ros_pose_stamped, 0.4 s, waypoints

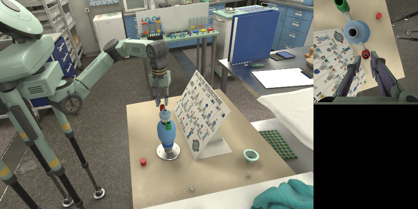R 680 -113 261, 0 0 -100, -91 41 0, 26. Base. Camera 575 -864 767, 8 82 -57, 98 -17 -10
pose: {position: {x: 0.6800, y: -0.1132, z: 0.2610}, orientation: {x: -0.541, y: 0.841, z: 0.001, w: 0.001}}
gripper: {position: 0.0260}
base: {forward: 0.0000, left: 0.0000, turn_left: 0.000}

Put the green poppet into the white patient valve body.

pose: {position: {x: 0.7050, y: -0.0563, z: 0.2656}, orientation: {x: -0.668, y: 0.744, z: 0.001, w: 0.002}}
gripper: {position: 0.0290}
